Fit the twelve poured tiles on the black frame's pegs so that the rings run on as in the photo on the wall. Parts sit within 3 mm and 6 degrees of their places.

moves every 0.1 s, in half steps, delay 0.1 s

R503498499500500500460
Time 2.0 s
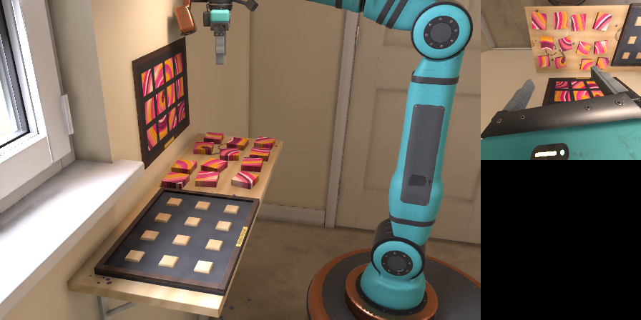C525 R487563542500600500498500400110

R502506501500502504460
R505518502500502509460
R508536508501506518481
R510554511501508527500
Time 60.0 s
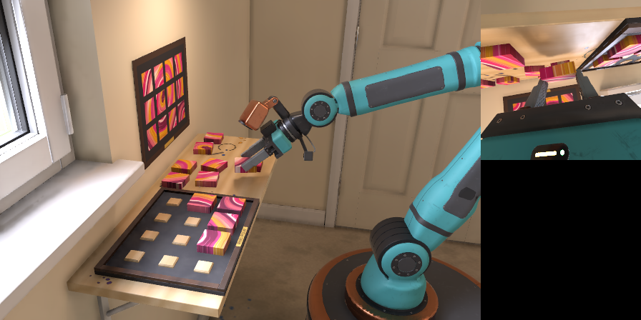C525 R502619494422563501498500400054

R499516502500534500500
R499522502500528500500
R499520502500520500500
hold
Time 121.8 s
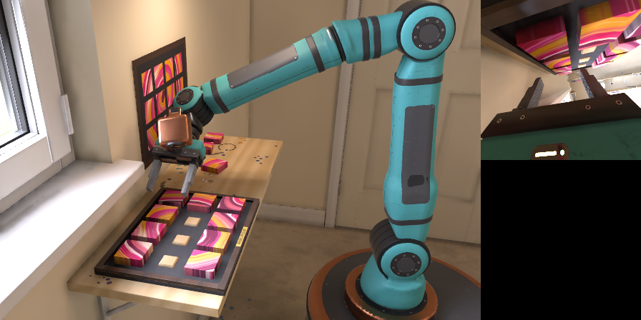C525 R459617456478559422596500473072

R552492632500514500500
R552498632500514500500
R552504632501514498500
R552506632503514499500
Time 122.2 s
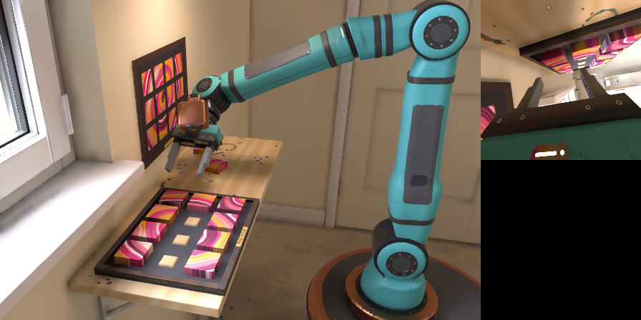C525 R467616476472558423594500466072

R554512632503514499500
R552518630504514500500
R550524625505514498500
R546528614505512498500
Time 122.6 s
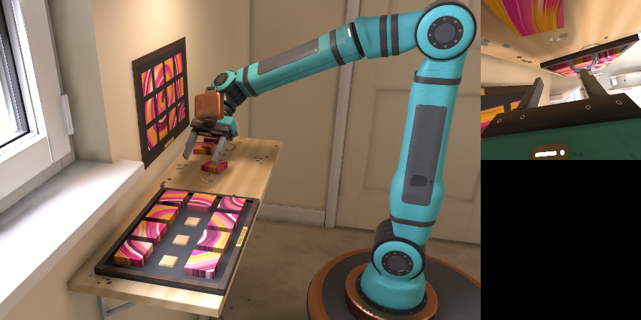C525 R475617496467558426591500459072

R537534590503510497500
R527536564
R514526537503504499500
R508516517
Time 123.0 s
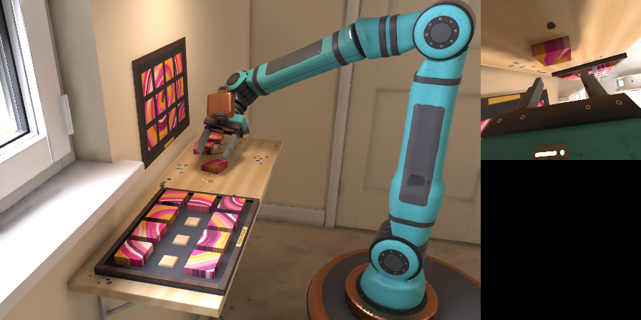C525 R480622512463559429589500454072

hold
hold
hold
hold
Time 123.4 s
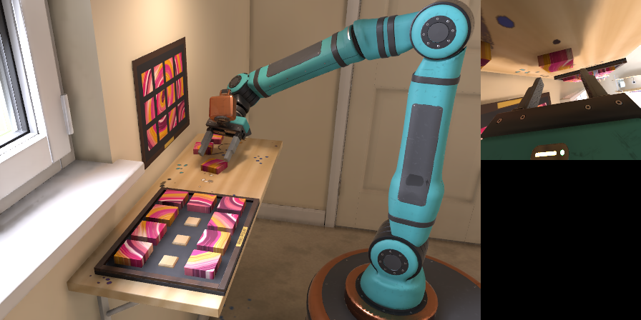C525 R481624514462560430588500453072

R503506499
R503514499
R503522499
R501526498
R500522500
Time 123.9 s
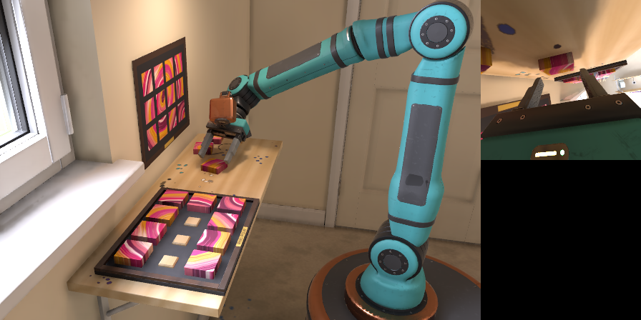C525 R481626514463560430588500453072

R500516500
hold
R503502499
hold
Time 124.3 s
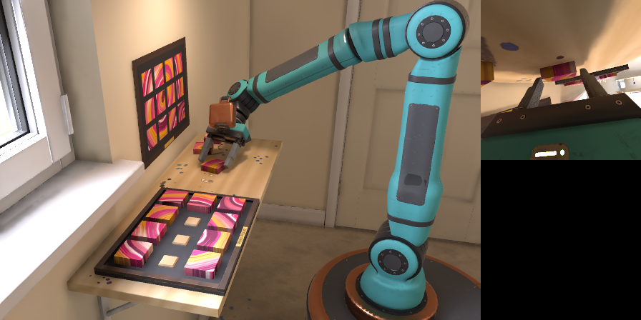C525 R481629514463560430588500453072

R503498499500500500460
R501498498500500500460
R501498498500500500460
R501498498500500500490
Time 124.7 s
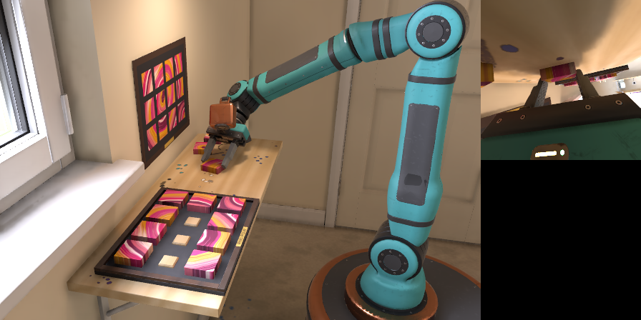C525 R481630514463560430588500453054

R503498499500500500490
R503498499500500500490
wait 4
R501488498
R501478498
R501466498
R502456496500502500500
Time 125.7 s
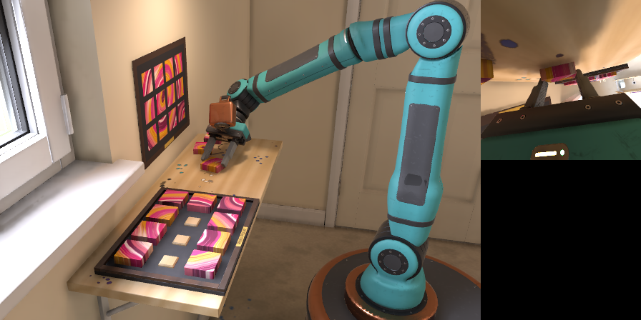C525 R481628514463560429588500453054

R501452483499510502500
R498450464499518502500
R494456439499532502500
R489462419499542502500
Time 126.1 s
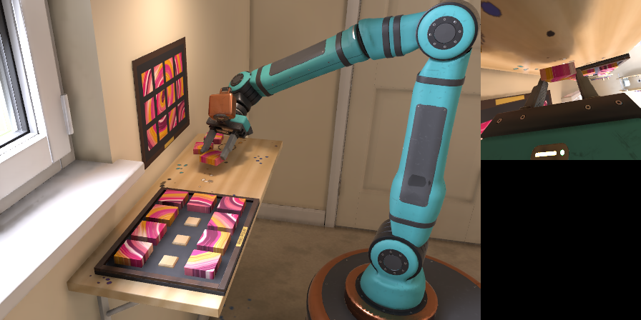C525 R481621512459560432585500448054

R488470407498550504500
R488476403498554504500
R489482401498554504500
R489486401499554502500
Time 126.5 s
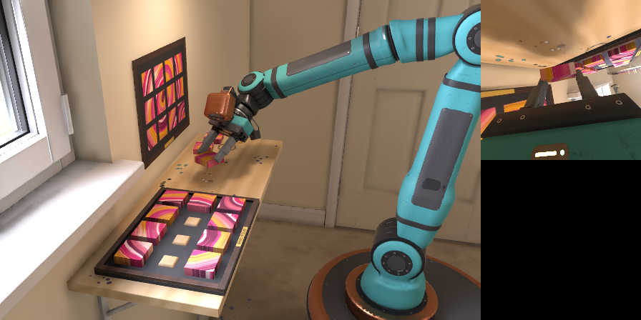C525 R478617498442560444570500428054

R490490402499554502500
R491490405499554502500
R492492414499548502500
R492492422498544504500
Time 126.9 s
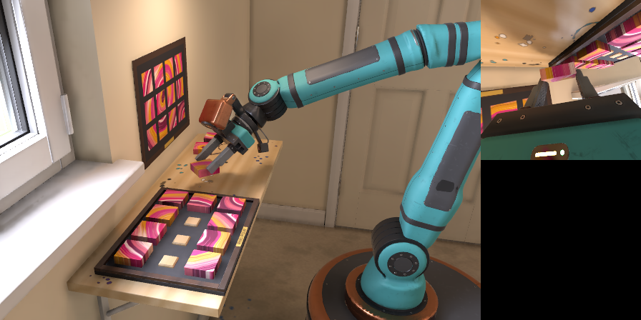C525 R477616483429560463546500411054

R493494431498538504500
R495494441498532504500
R496494448499526502500
R496494455499522502500
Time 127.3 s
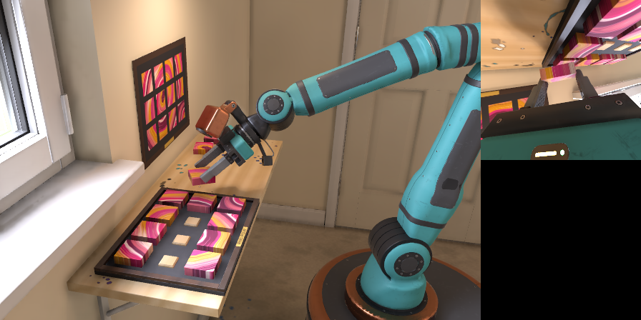C525 R475616472423559478527500404054

R496496459499520502500
R497496462499520502500
R497496462500520500500
R498498460500520500500
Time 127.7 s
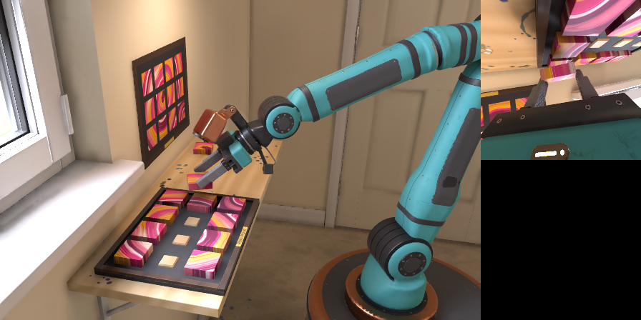C525 R475616466420559487516500401054

R496498459500522500500
R495500452500526500500
R493502447500530500500
R490504437500534500500
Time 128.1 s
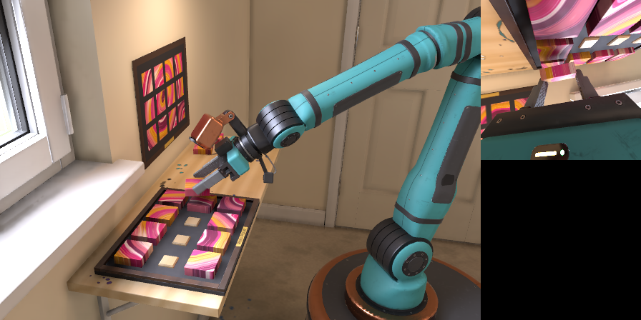C525 R474616459420560497504500400054

R489508430499538502500
R492512429499540502500
R494520439500534500500
R496520455500524500500
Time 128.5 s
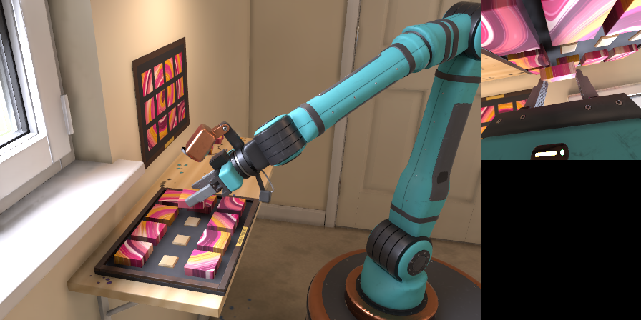C525 R472618449421560512484500401054

R498516475500514500500
hold
hold
hold
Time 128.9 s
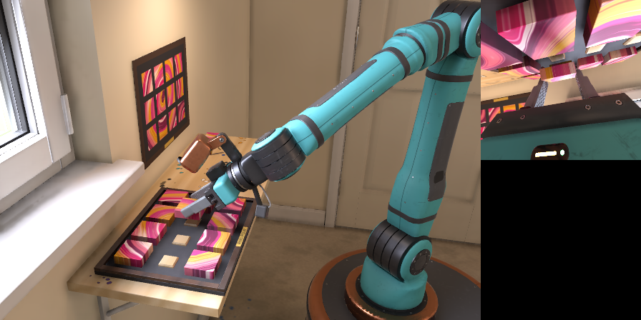C525 R472621445422560519476500403054

R502498501
hold
R502502501
R504512500
R505522498
R505526498
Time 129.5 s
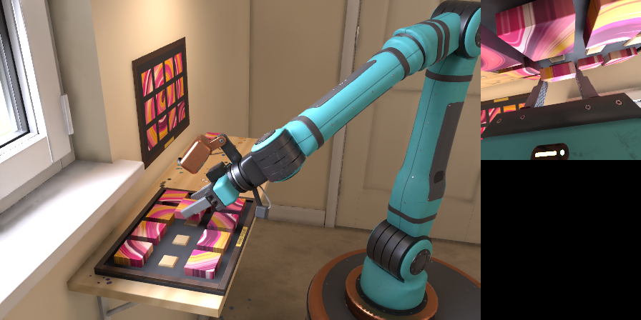C525 R472621444422560519476500403054

R504524500
R502520501
R502514501
R502510501
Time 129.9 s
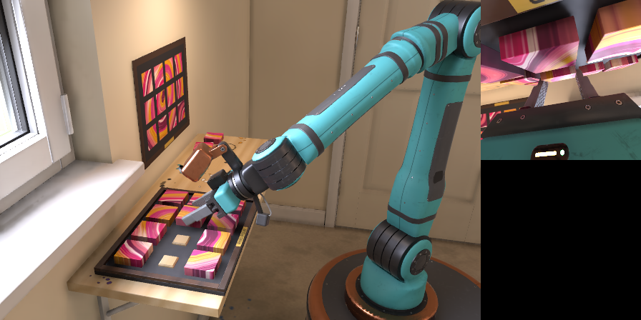C525 R472626444422560519476500403054

R502506501
R502504501
hold
hold
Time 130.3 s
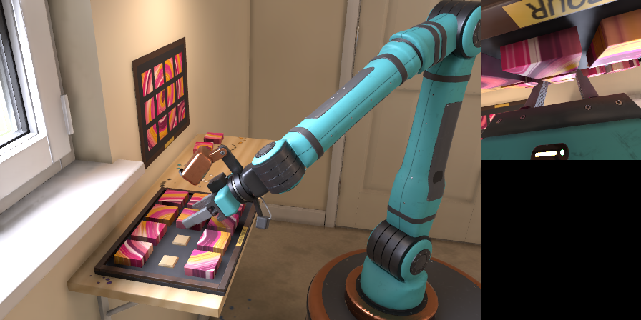C525 R472627444422560519476500403054

R502500501500500500510
R502500501500500500504
hold
hold
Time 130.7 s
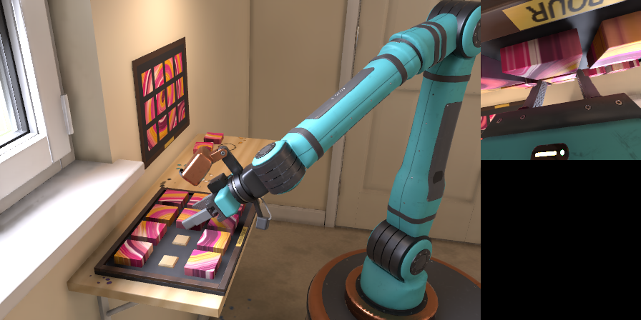C525 R472628444422560519476500403058

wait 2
R502488501
R502480501
R502466501
R502456505500500500514
R502452525
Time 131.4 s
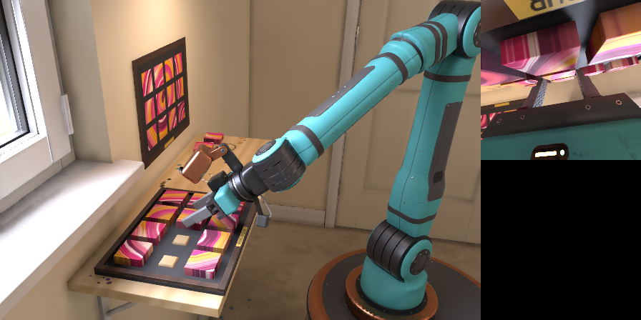C525 R472626444422560519476500403058

R504454552
R505464587499498502500
R508470617
R510478637501498503500
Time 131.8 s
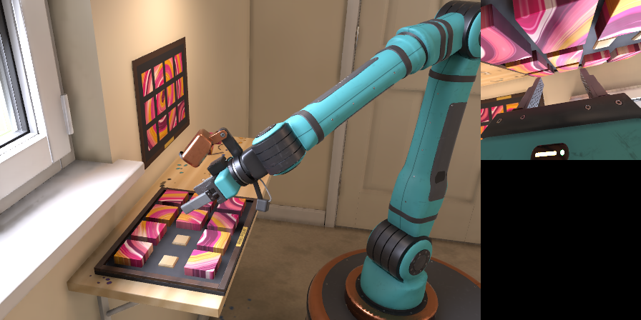C525 R472619450422560519477500403072

R510482648501498503500
R511486651501498503500
R512490653501498503500
R512492653501496503500
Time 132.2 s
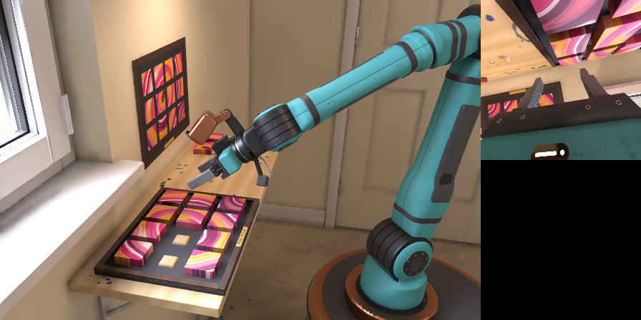C525 R473616472422560517478500402072

R510494653
R509496646501498503500
R510496637501498503500
R509498628
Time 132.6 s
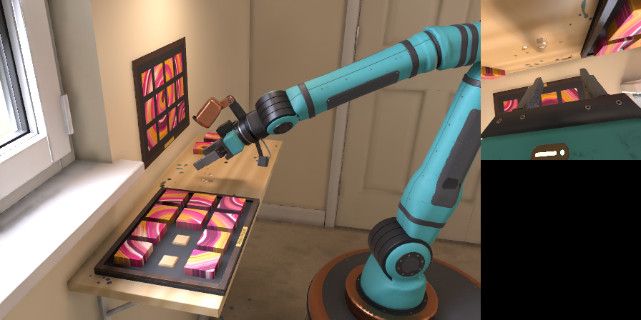C525 R474616495421559516480499402072

R509498620
R507500614502498501500
R506500612
R506502612
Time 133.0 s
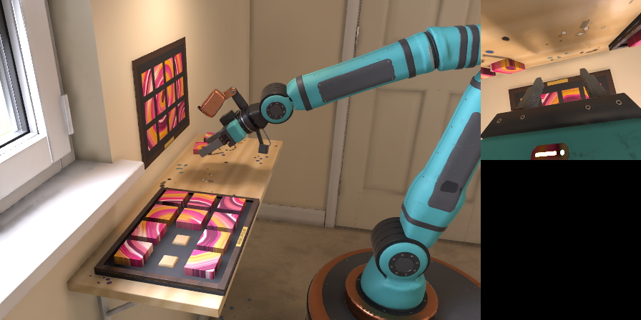C525 R476616514420559515482499402072

R507502619502498501500
R509506630
R508510641502498501500
R510514648502498501500
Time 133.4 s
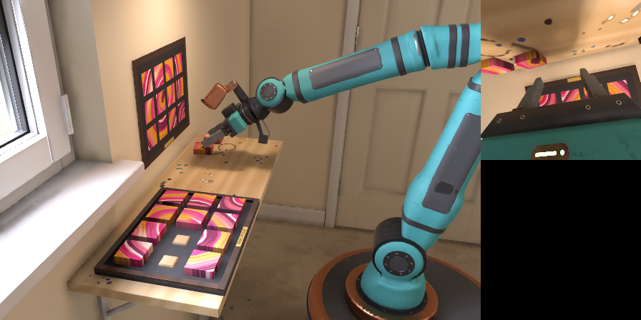C525 R476617532420559514483500401072

R508516647500498500500
R508520641500498500500
R508526621500498500500
R508530593
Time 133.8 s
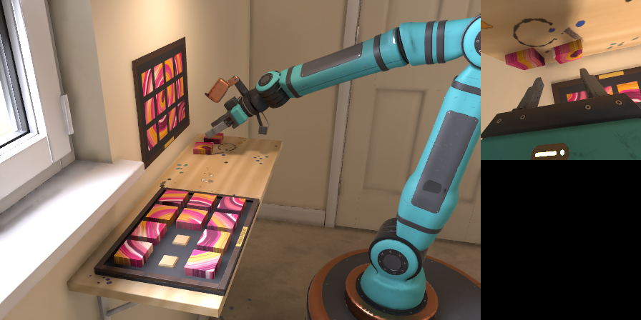C525 R477619554420559512484499401072

R506526561
R503516534
hold
hold
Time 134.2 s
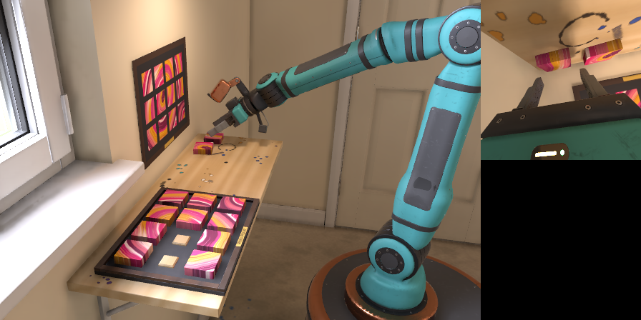C525 R478624566420559512485499401072

hold
hold
R503506497
R503514497
R503522497
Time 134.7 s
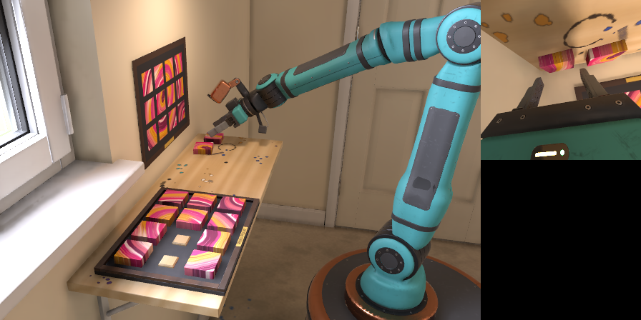C525 R478625567420559512485500401072

R501524498
R501522498
R501516498
hold
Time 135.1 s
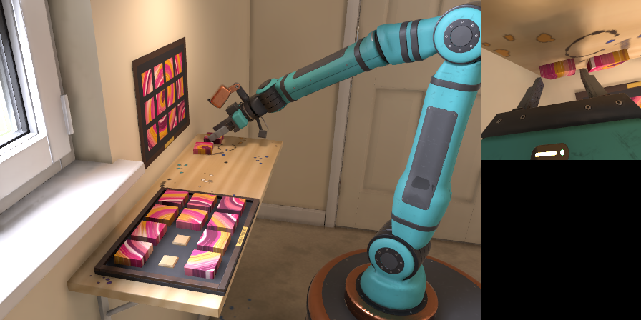C525 R478629567420559512485500401072

hold
R503500499
R503498499500500500460
R503498499500500500460
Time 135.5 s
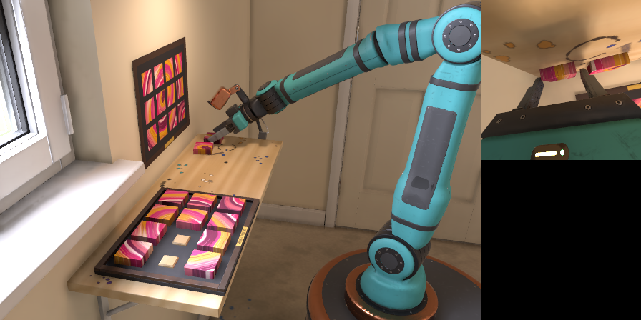C525 R478630567420559512485500401071

R503498499500500500460
R503498499502500501490
R503498499502500501490
R501498498500500500490
hold
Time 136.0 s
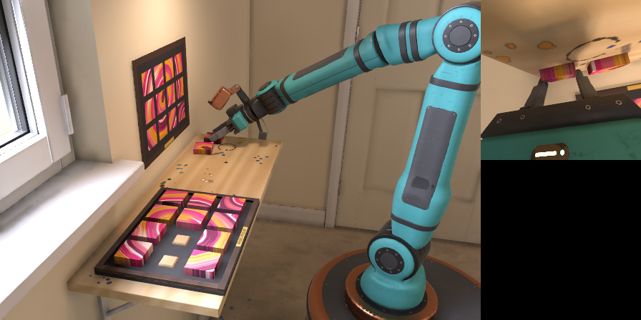C525 R478630567420559512485500401054

hold
hold
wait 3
R503488499
R503478499
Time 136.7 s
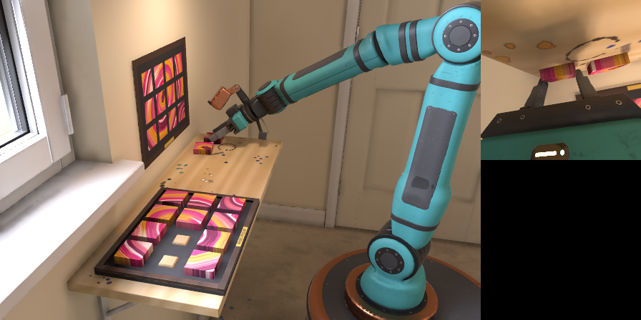C525 R478630567420559512485499401054

R503464499
R502456496
R500454476
R496456450502500501500
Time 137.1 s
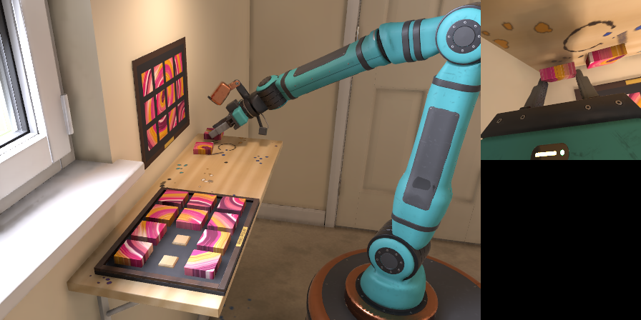C525 R478625567420559512485500401054

R493460412
R490466382502502501500
R490472363
R489478355499502502500
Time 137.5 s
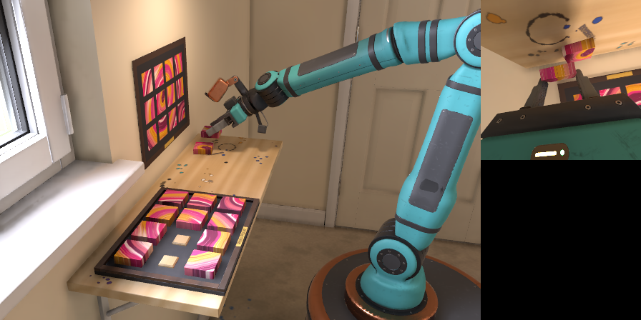C525 R477619554420559513484501401054

R489482355
R489486360499502502500
R490486367
R491488376
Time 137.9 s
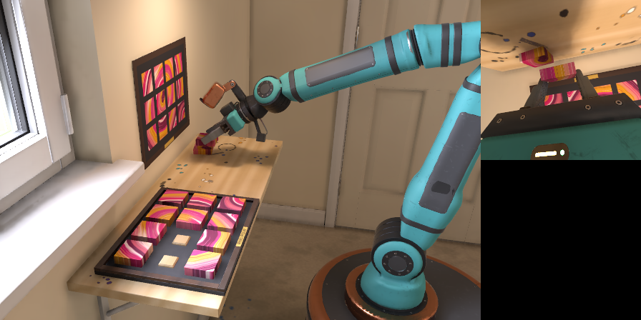C525 R475617532420559515482501402054

R489490384499500502500
R490492389
R490492389499502502500
R490492382
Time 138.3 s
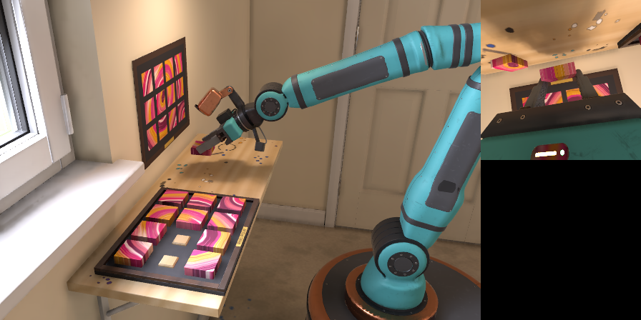C525 R473616514420558515482501402054

R489494375
R489494366499502502500
R487496359
R488496353497502501500
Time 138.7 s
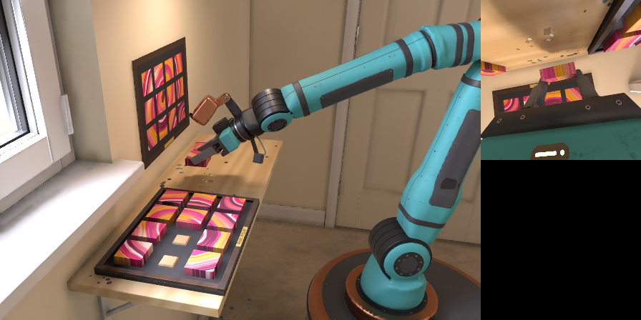C525 R471615495420558516481501402054

R487496350
R487498350498502499500
R487498350500502500500
R487500350500502500500
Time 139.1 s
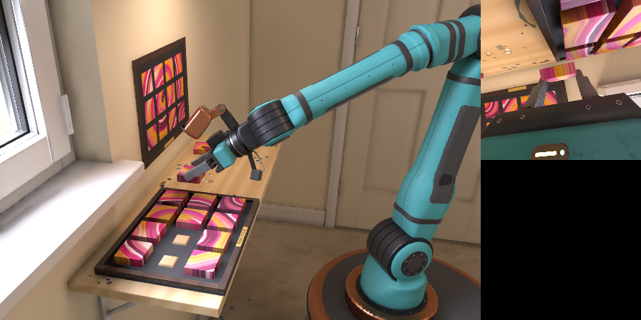C525 R469615472420558517479500402054

R487500350
R488502348498502499500
R489504349498502499500
R489506351
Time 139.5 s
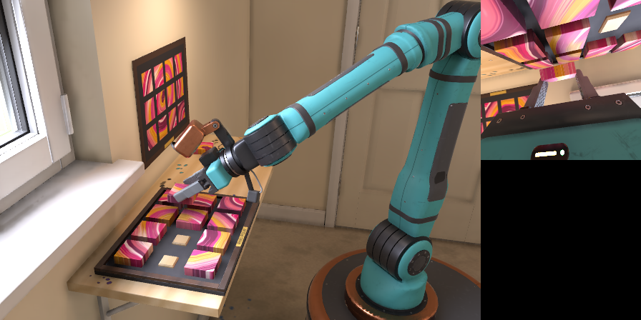C525 R467615449421558518478500402054

R487508350498502499500
R487512355
R488514362500502500500
R491518385500502500500
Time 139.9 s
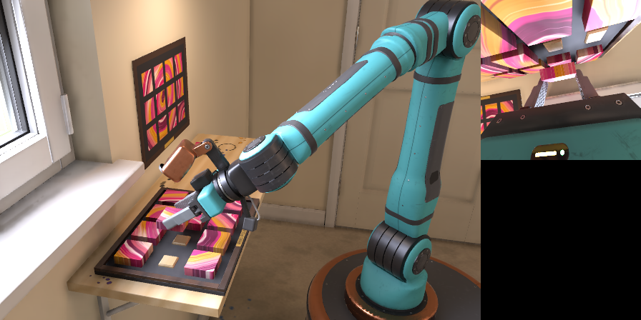C525 R465617425421558519477500403054

R493520410
R497518442
hold
hold
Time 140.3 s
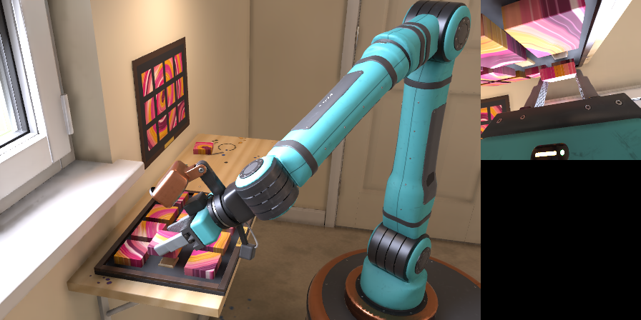C525 R463620411421558520476501403054

hold
hold
R500500500
R502510501
R503520499
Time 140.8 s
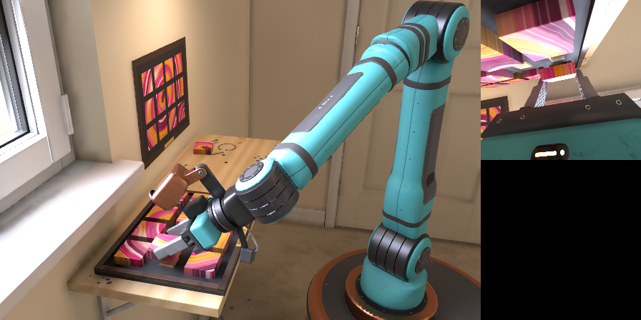C525 R463621410421559519476500403054

R503526499
R503524499
R502520501
R503516503
